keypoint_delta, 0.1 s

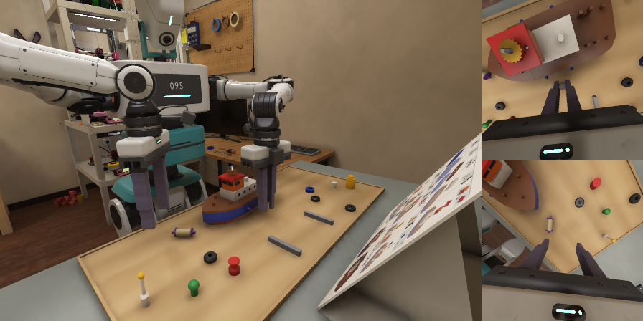R -185 242 446, 0 100 0, -5 0 -100, 70. L 58 296 571, 0 100 0, 79 0 61, 15. Base. Camera 1161, -1 29 96, 100 3 0

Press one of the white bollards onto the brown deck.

R500500500 L504460523484499497517499507 B500500500
